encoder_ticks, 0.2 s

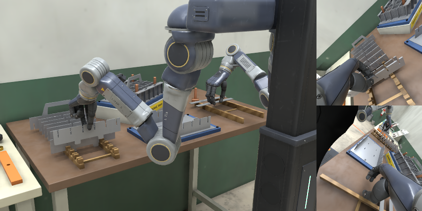R joints 43 41 -30 79 62 -115 -82, 457 -273 76, -1 0 -100, 1 100 0, 32, tips 15 23 125, 23 70 125, 6 70 125, -10 40 67, -22 39 60. L joints 20 19 21 115 17 -104 -33, 415 367 104, 0 0 -100, -100 0 0, 0, tips 15 -41 124, 24 -52 125, 7 -52 124, -10 -42 57, -19 -36 60. Torso joints 611. Base. Camera -590 765 505, 79 -54 -30, -56 -83 0
2543,2517,1703,2944,2755,736,1110,32,15,23,125,23,70,125,6,70,125,-10,40,67,-22,39,60,2272,2267,2291,3362,2246,866,1674,0,15,-41,124,24,-52,125,7,-52,124,-10,-42,57,-19,-36,60,611,0,0,2048

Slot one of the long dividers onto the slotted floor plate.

2543,2516,1703,2944,2755,735,1109,32,15,23,124,23,71,125,6,70,125,-11,40,66,-21,39,60,2240,2311,2262,3422,2214,781,1740,0,21,-78,101,18,-31,115,4,-36,114,-11,-42,57,-18,-36,60,611,0,0,2048
